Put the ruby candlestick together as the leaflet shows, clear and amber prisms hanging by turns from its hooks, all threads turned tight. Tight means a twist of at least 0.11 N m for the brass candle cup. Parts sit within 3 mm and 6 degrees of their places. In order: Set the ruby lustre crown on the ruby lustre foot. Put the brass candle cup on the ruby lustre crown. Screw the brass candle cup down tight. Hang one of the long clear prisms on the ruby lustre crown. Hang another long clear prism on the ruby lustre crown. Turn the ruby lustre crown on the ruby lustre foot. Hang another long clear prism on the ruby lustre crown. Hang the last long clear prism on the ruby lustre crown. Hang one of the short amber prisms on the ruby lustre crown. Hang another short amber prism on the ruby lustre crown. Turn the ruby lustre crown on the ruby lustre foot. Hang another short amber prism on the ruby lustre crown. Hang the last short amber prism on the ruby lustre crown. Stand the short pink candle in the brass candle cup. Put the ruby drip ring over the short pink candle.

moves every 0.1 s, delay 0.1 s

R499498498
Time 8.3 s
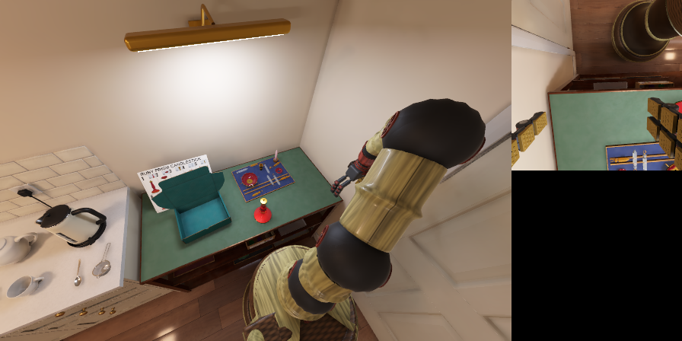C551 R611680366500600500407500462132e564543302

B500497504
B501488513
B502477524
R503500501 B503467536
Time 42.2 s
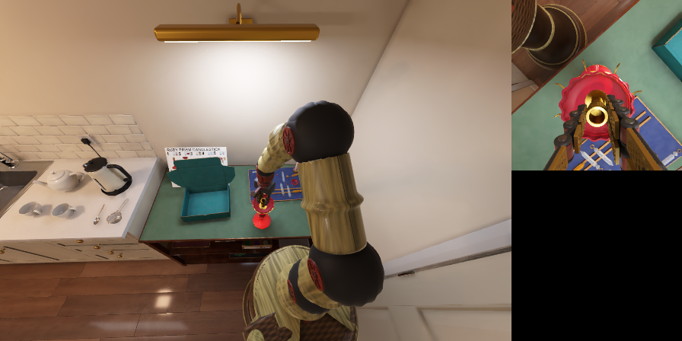C551 R509702363500600500426500568027e525546308

R502502501500558500500
R502502500501558499500
R502502499501557499500
R502502499501557500500
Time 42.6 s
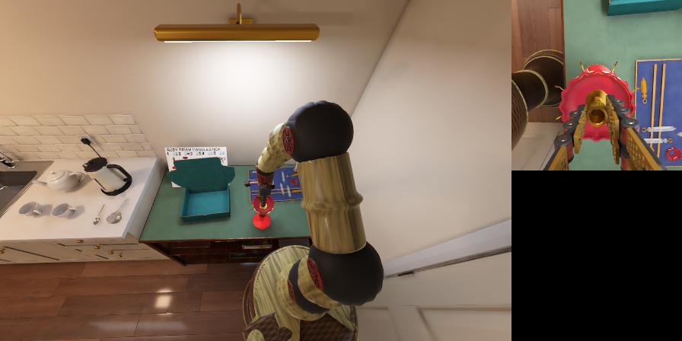C551 R509702363500600500492500600027e525546308

R503502500500558500500
R503502500500556500500
R503502499500545500500
R502502499500532500500
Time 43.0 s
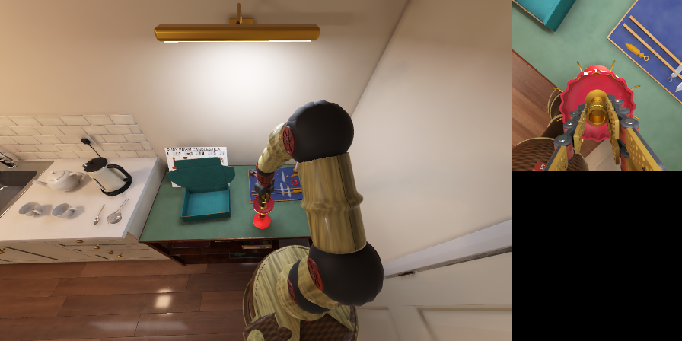C551 R509702363500600500575500566027e525546308

R502502499500518500500
hold
hold
hold
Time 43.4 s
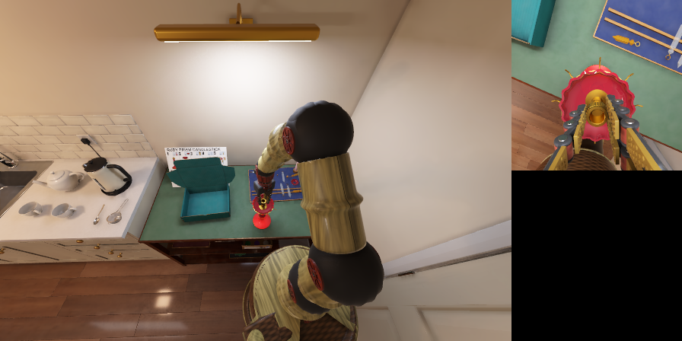C551 R509702363500600500588500548027e525546308

R503502499500500500513
hold
hold
hold
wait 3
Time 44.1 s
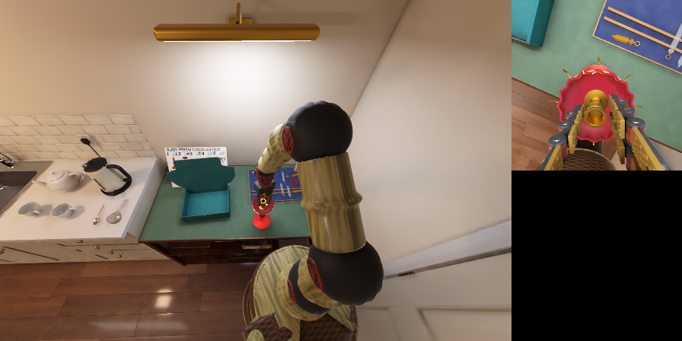C551 R509703363500600500588500548040e525547308

hold
R501498499500494500500
R501498499500483500500
R501499500500468500500
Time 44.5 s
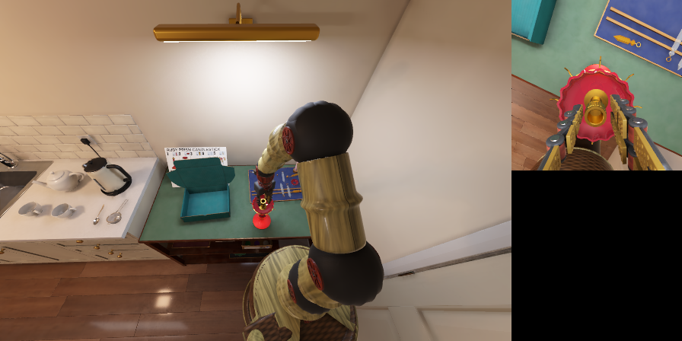C551 R510703363500600500584500554040e525546308

R501499499500453500500
R501499499500444501500
R501499499500441501500
R501499499500440500500
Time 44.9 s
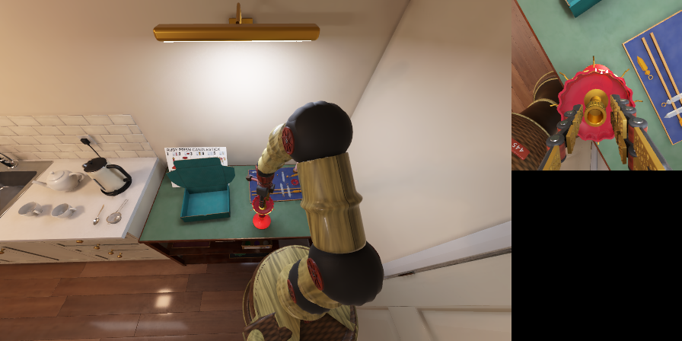C551 R509703363500600500528500596040e525547308

R501498499501440500500
R501498499500440501500
R501499499500440501500
R501499500500440500500
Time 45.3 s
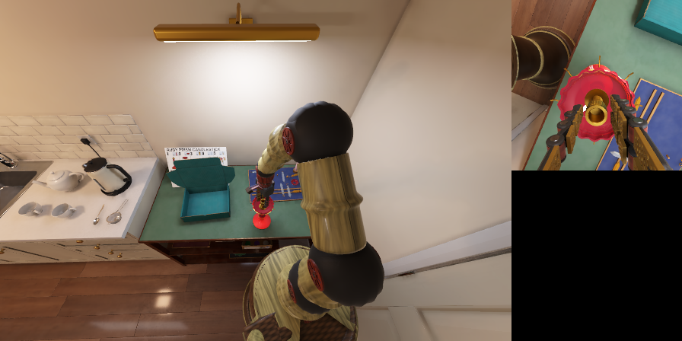C551 R509703363500600500442500581040e525546308

R501499500500441500500
R501499499500441500500
R501499499500440500500
R501498499500440501500
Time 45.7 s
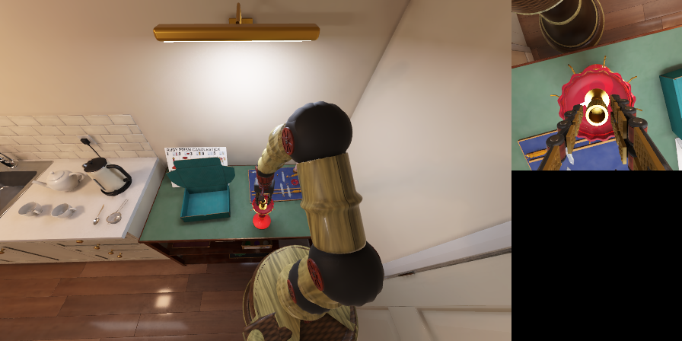C551 R509703363500600500400500505040e525547308

R501498499500441501500
R502499499500441500500
R501499499500440500500
R501499500500440501500
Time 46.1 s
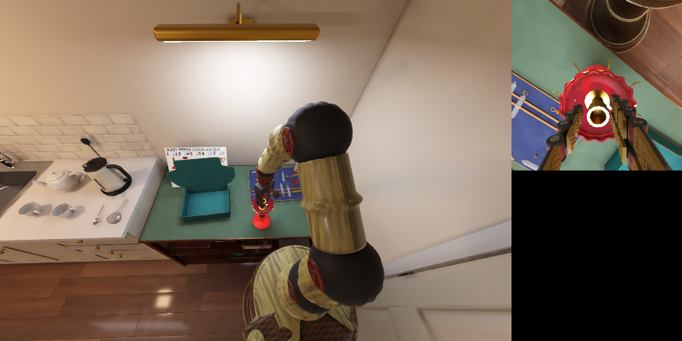C551 R509703363500600500433500426040e525547308

R501499500501440501500
R501499499501440500500
R501498499500441500500e498500505
R501498499500441500500
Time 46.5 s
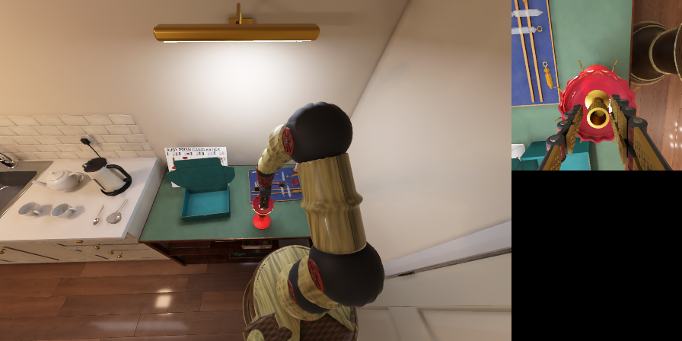C551 R509703363500600500517500401040e525547308

R501499500500440501500
R501499499500440501500
R501498499501441500500
R501498499501448500500
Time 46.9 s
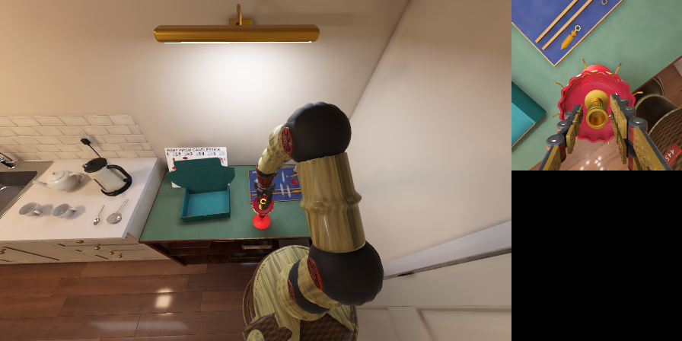C551 R509704363500600500587500451040e525547308

R501499499500460500500
R501499499500475500460
R501499499500489500500
hold
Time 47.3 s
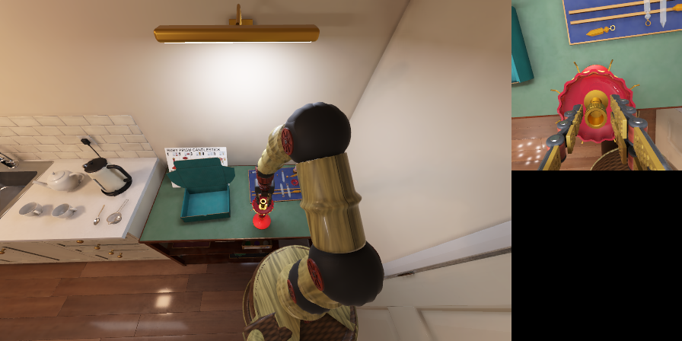C551 R509704363500600500600500501040e525547308

hold
hold
hold
hold
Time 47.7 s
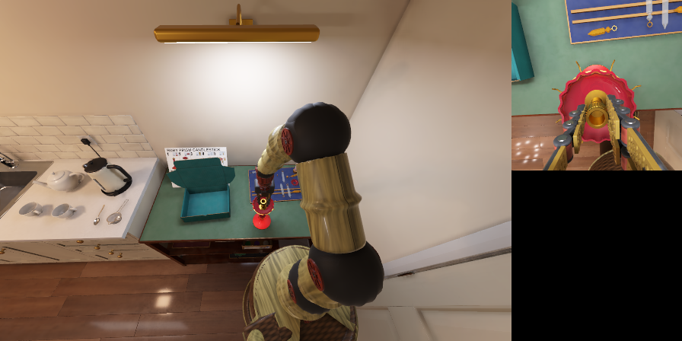C551 R509704363500600500600500502028e525547308

hold
hold
hold
R502498499500507500500
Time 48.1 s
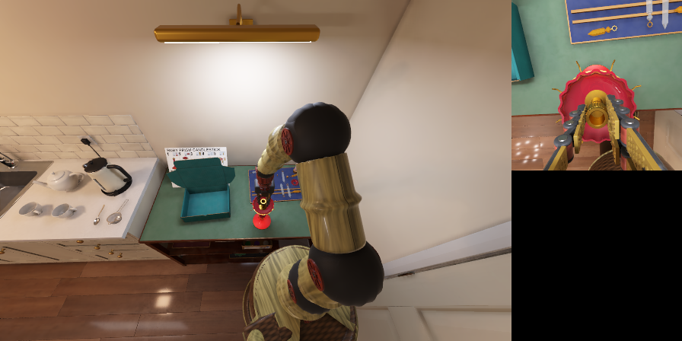C551 R509704363500600500600500502027e525547308

R502498499500518500500
R502498499500532500500
R502498499500548500500
R502498499500557500500
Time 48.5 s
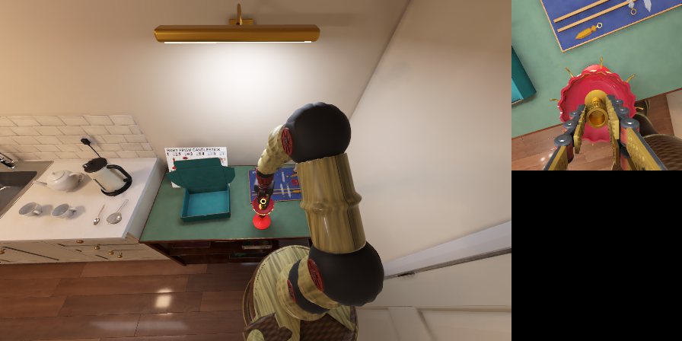C551 R509704363500600500594500467027e525547308

R502498499500560500500
R501498499500560500500
R501498500500560500500
R501498500500559500500
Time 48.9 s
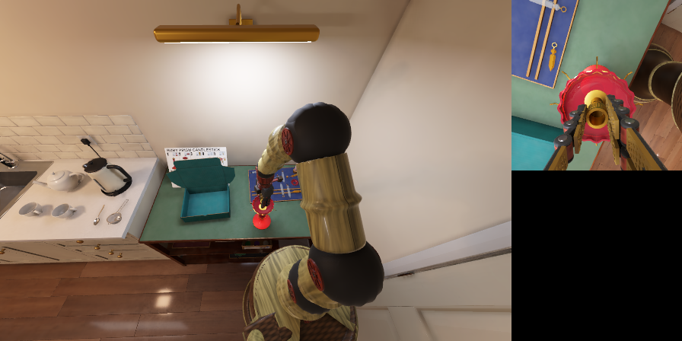C551 R509704363500600500533500406027e525547308

R501498500500559500500
R500498500500560500500
R500498501500560500500
R500498501500560500500
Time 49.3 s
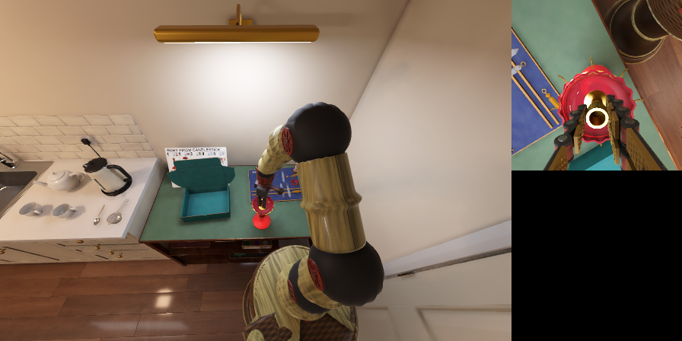C551 R509704363500600500447500415027e525547308

R501499501500560500500
R501499501500559499500
R501499501500559499500
R501499501500560499500
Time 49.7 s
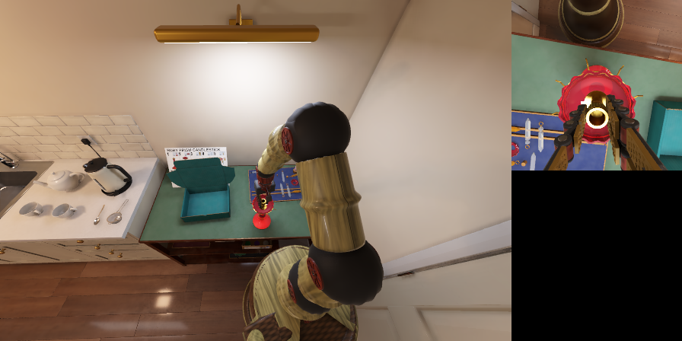C551 R509704363500600499401500488027e525547309

R502499501501560499500
R502499500501559499500
R502499500500559499500
R502499500500560499500
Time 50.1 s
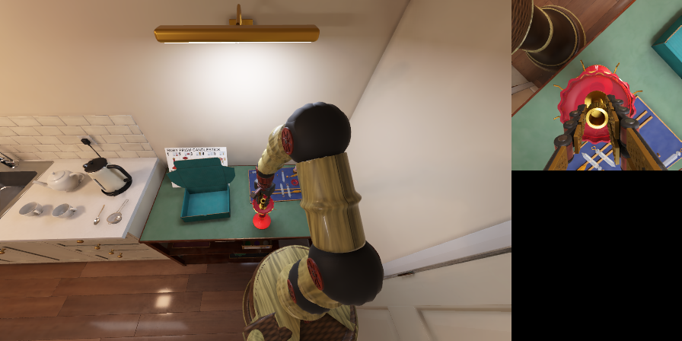C551 R509704363500600500428500570027e525547309

R502499500500560500500
R502499500500560500500
R502499500500559499500
R502499500500559499500
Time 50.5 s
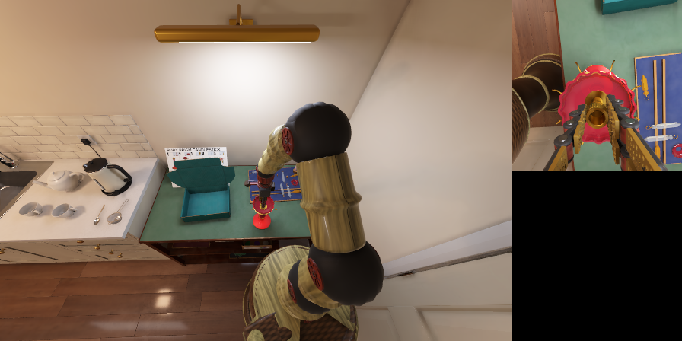C551 R509704363500600500510500599027e525547309

R502499500500560500500
R502499500500553500500
R502499500500540500500
R502499499500524500500
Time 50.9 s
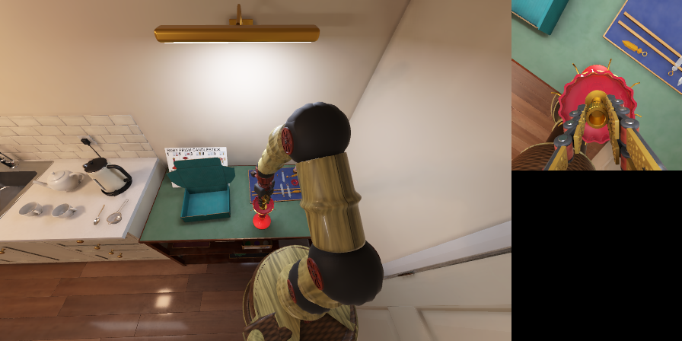C551 R509704363500600500579500561027e525547309

R502499499500510500500
hold
R502498499500500500500
hold
hold
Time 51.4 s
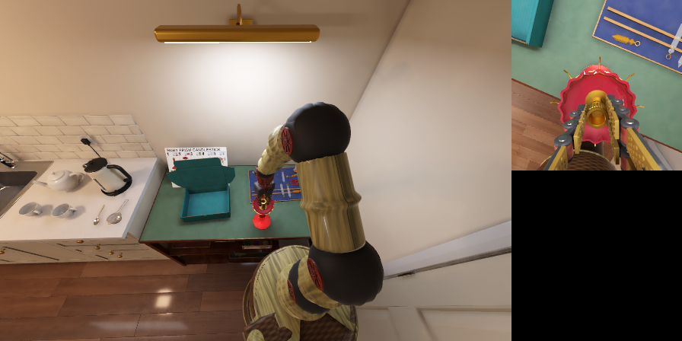C551 R509704363500600500588500548027e525547308

R502498500500499500513
hold
hold
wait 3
R502499499
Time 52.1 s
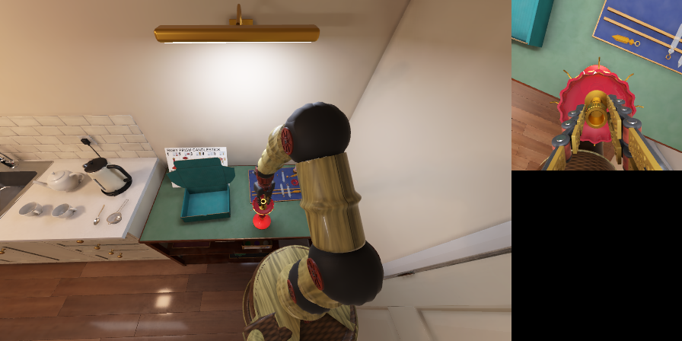C551 R509704363500600500588500548034e525547308

R501499499500500500500
R501499499500494500500
R501499499500483500500
R501499499500468500500
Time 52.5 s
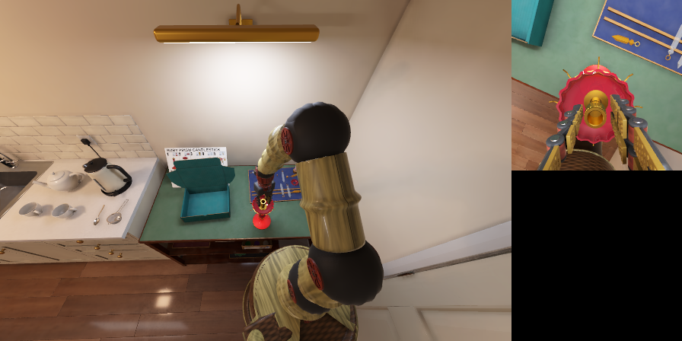C551 R509704363500600500586500551040e525547308

R501498499500452500500
R501498499500443501500
R501499499500441501500
R501499499500441500500
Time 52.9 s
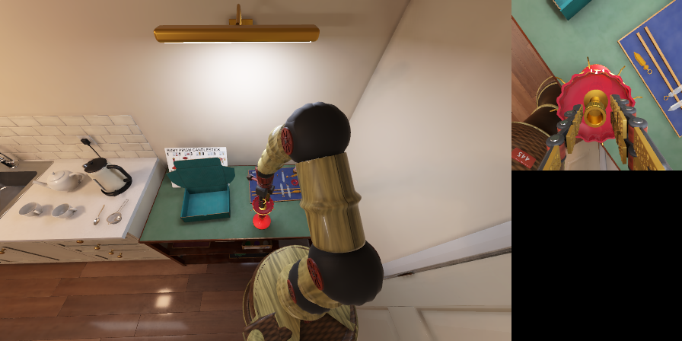C551 R509704363500600500538500593040e525547308

R501498499500440500500
R501498499500440500500
R501499499500440500500
R501499499500440501500
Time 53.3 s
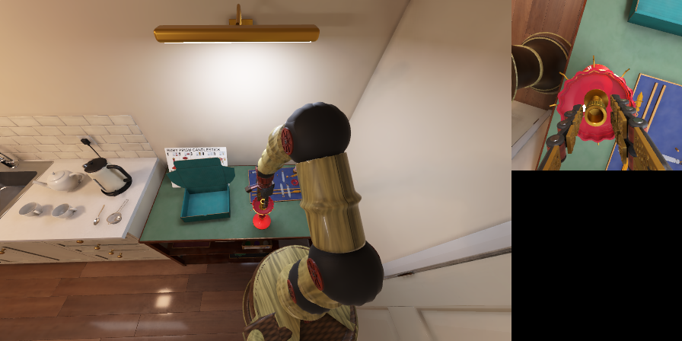C551 R509704363500600500451500587040e525547308

R501499499500441501500
R502498499500441500500
R501498499500440500500
R501498500500440500500
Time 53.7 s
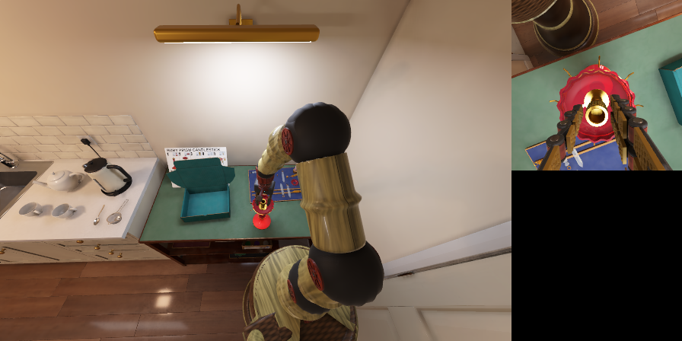C551 R509704363500600500401500517040e525547308

R501499500500440500500
R501499499500441500500
R501499499500441501500
R501499499500440501500
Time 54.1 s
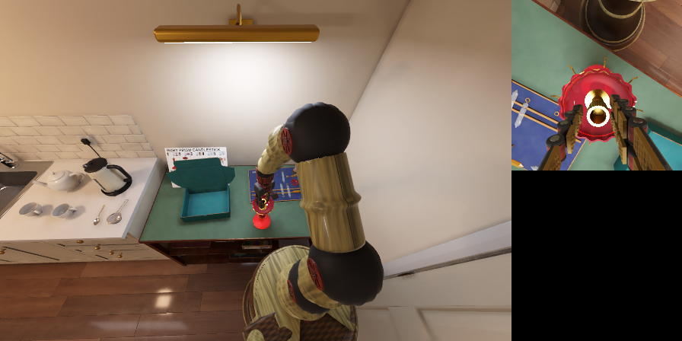C551 R509704363500600500425500433040e525547308

R501498499500440500500
R501498499501440500500
R501499500501441501500
R501499499500441501500
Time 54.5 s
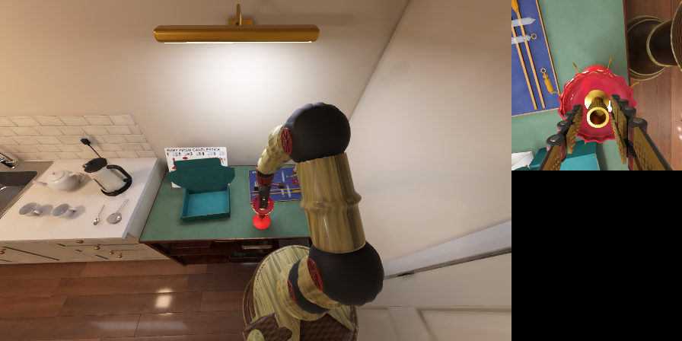C551 R509704363500600500506500400040e525547308

R501498499500440500500
R501498499500440500500
R501499499500440500500
R501499499500448500500
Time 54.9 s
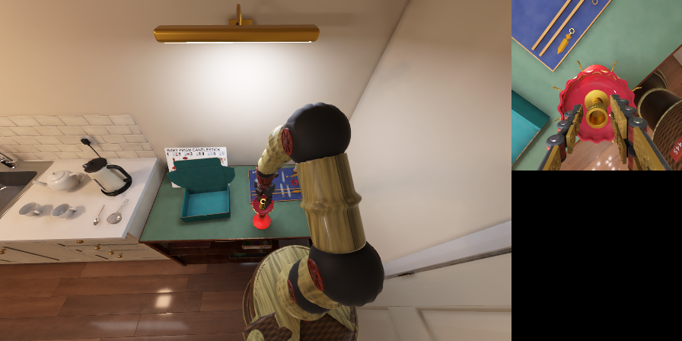C551 R509704363500600500582500442040e525547308

R501499499500461501500
R501498500500475501460
hold
hold
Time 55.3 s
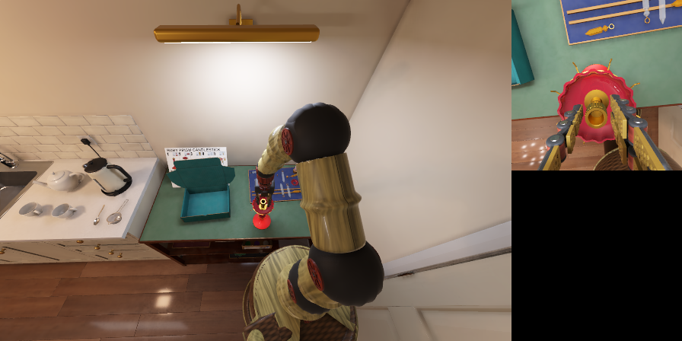C551 R509704363500600500600500499040e525548308

R501499499500500500500
hold
hold
hold
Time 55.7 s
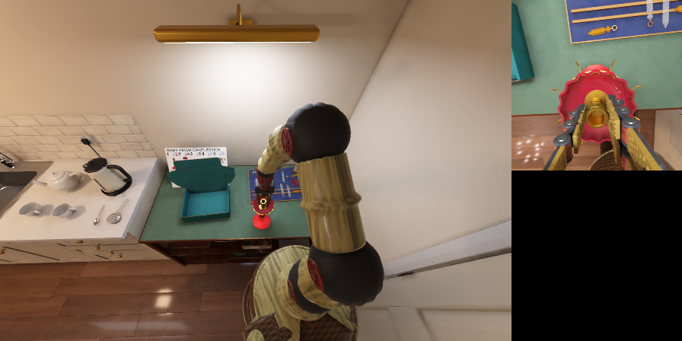C551 R509704363500600500600500502028e525548308

hold
hold
hold
R502499499500506500500
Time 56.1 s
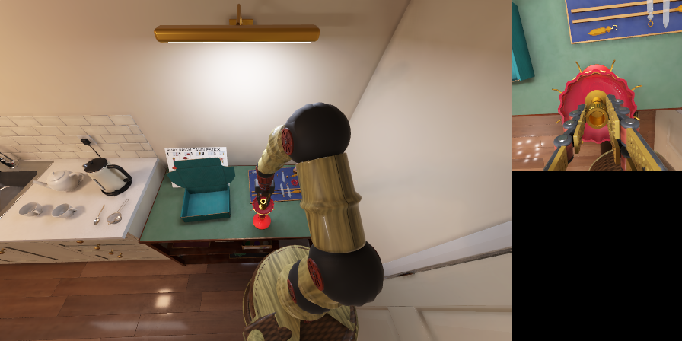C551 R509704363500600500600500502027e525547308

R502499499500518500500
R502499499500533500500
R502499499500547500500
R502499499500556499500
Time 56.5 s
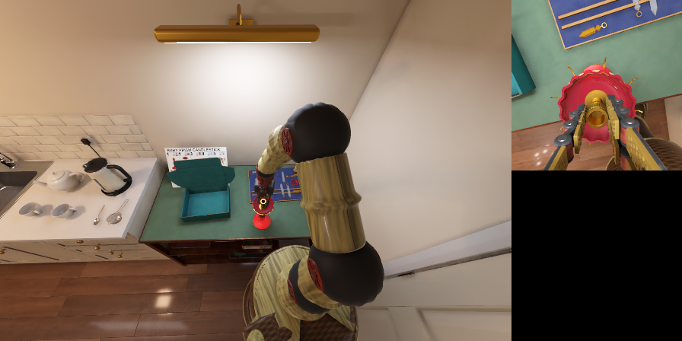C551 R509704363500600500597500475027e525547308

R501499499500559499500
R501499499500559499500
R501499499500559500500
R500499500500560500500
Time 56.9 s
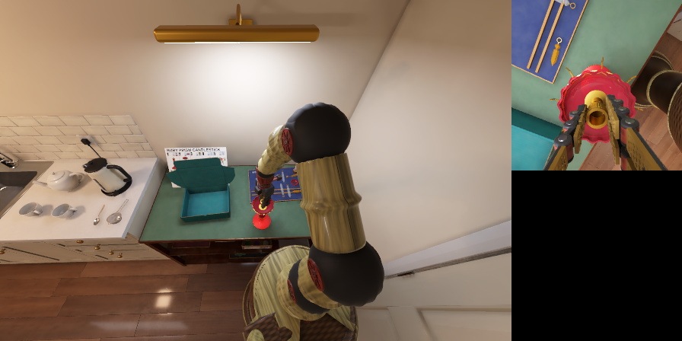C551 R509704363500600500544500410027e525547308

R500499500500560500500
R500499500500560500500
R500499500500560500500
R500499501500560500500
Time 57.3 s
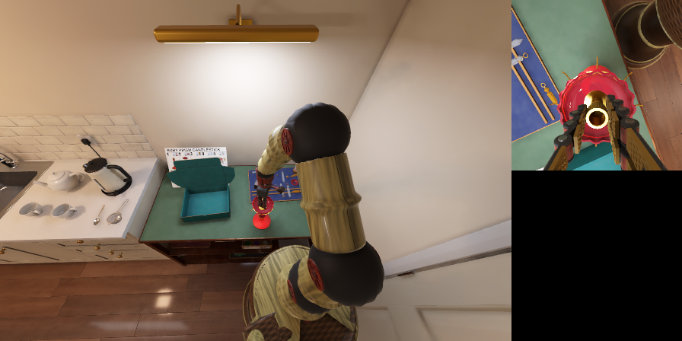C551 R509704363500600500458500409027e524547309

R500499501500559500500
R501499501500559500500
R501499501500560500500
R501499501501560500500
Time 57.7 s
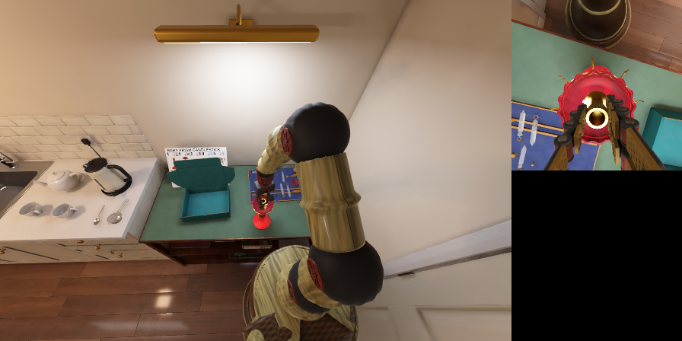C551 R509704363500600499403500476027e525548309

R501499501501560500500
R502499501501560499500
R502499501500559499500
R502499501500559500500
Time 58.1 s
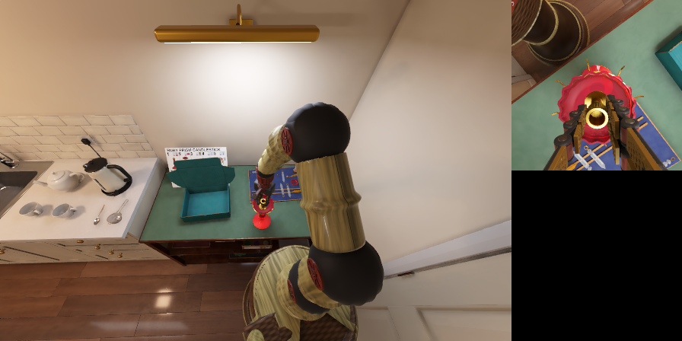C551 R509704363500600500421500561027e525547309

R502499500500560500500
R502499500500560500500
R502499500500559499500
R502499500500559499500
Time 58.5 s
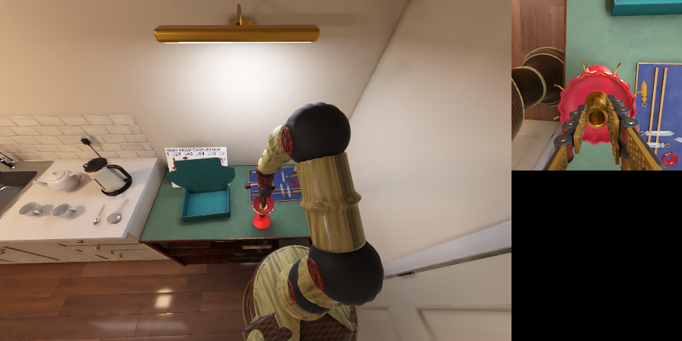C551 R509704363500600500498500600027e525547309

R502499500500560500500
R502499500500553500500
R502499499500540500500
R502499499500525500500
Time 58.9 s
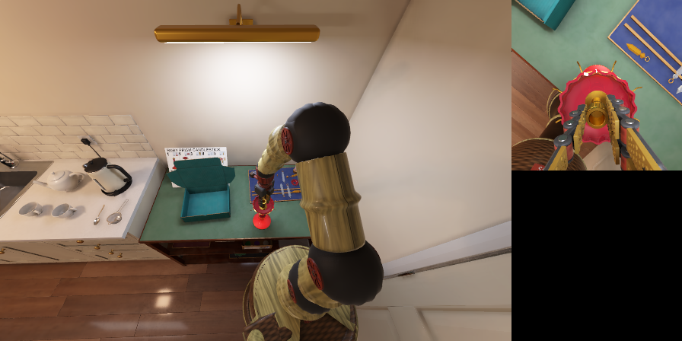C551 R509704363500600500574500567027e525547309

hold
R502499499500502500500
hold
hold
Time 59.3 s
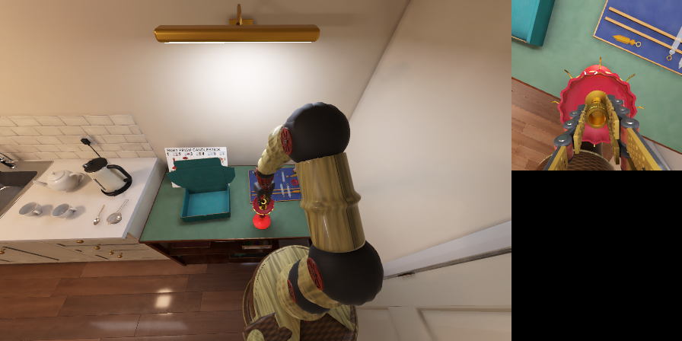C551 R509704363500600500587500549027e525547309

R503499499500500500513
hold
hold
R503499499500499500500
hold
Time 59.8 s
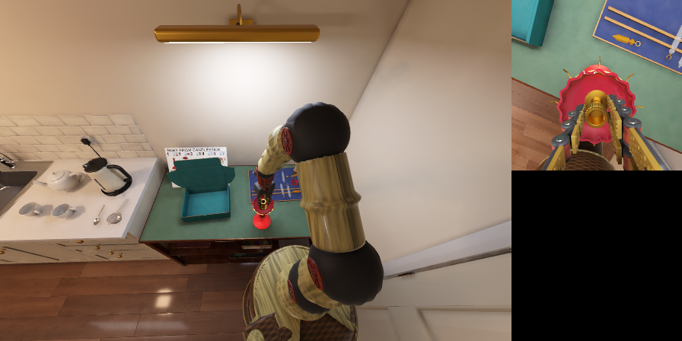C551 R510705363500600500587500549032e525547309

hold
R500498499500493500500
R500498499500482500500
R501499500500468500500
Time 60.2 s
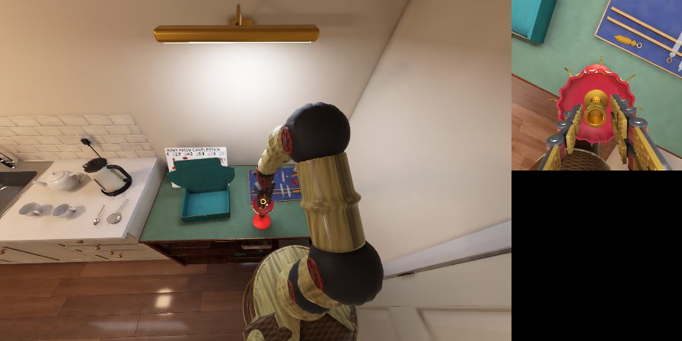C551 R509704363500600500583500556040e525547309

R501499500500453500500
R501499499500444501500
R501498499500441501500
R501498499500440500500
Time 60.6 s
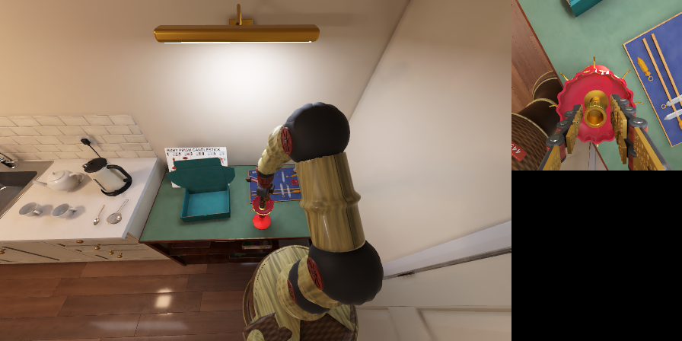C551 R509705363500600500526500597040e525548309

R501498499500440500500
R501499499500440501500
R501499499500441501500
R502499499500441500500
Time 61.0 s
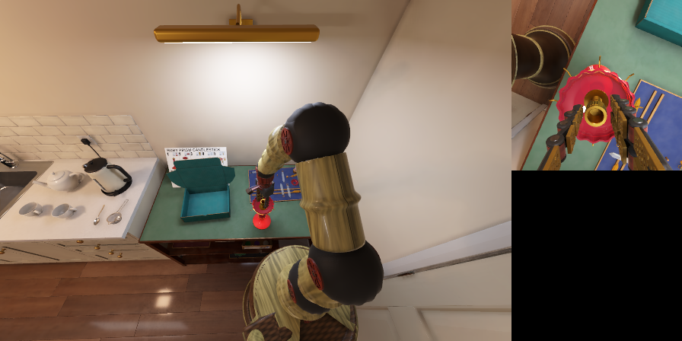C551 R509705363500600500441500580040e525548309

R501498499500440500500
R501498499500440500500
R501499500500440501500
R501499499500440501500
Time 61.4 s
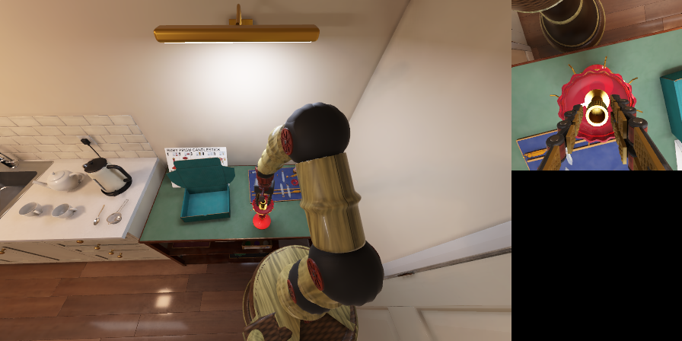C551 R509704363500600500401500515040e524548308

R501499499500441500500
R501498499501441500500
R501498500500440501500
R501499499500440501500
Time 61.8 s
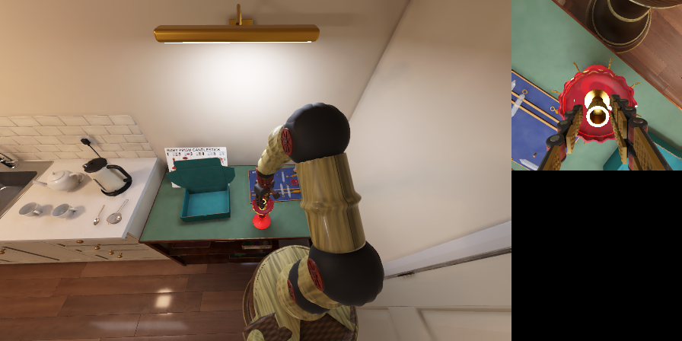C551 R509704363500600500434500424040e525548308

R501499499500441500500
R501499499501441500500
R501498500501440500500
R501498499500440500500
